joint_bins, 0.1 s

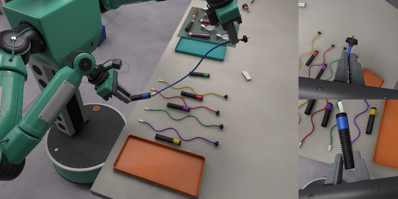R joints 58 49 -43 137 -114 90 40, 493 -158 167, 50 36 -79, 55 -84 -3, 20. L joints 111 -6 -73 37 63 -106 70, 770 4 404, 41 23 -88, 55 -84 3, 4. Torso joints 571. Camera 852 -630 768, -34 60 -72, 87 50 0

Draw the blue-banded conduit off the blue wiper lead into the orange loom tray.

126 133 131 132 131 127 128 0 133 126 130 121 128 126 123 0 128
